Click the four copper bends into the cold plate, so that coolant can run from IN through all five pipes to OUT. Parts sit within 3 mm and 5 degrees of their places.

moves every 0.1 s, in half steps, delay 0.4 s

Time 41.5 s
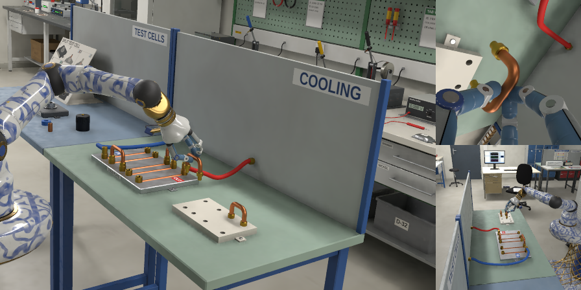C518 R491636649554576538562435543006t500482647i505505647m494505646e381592662

R405508565
R410514561e398532489
R419522555
R437530544
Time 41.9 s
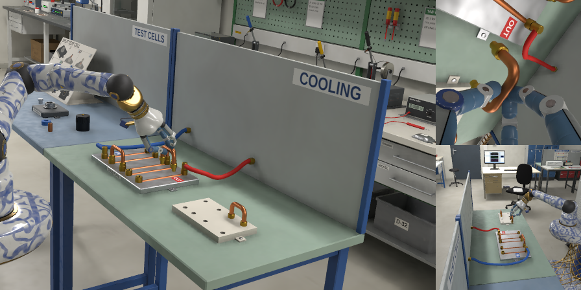C518 R471636663554575538562434543006t500482647i505505647m494505646e357596665

R460534528
R480532515
R494520505
hold
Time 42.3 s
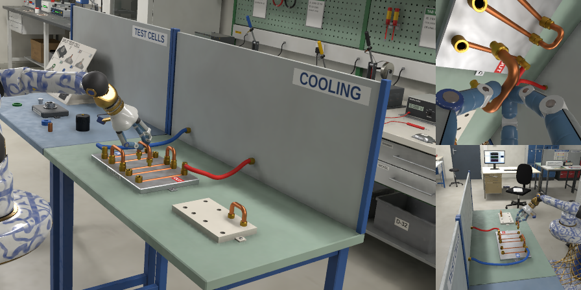C518 R453640675554576538562434543006t500482647i505505647m494505646e338603662

hold
hold
R498504499499500502500
R498508499498500503500
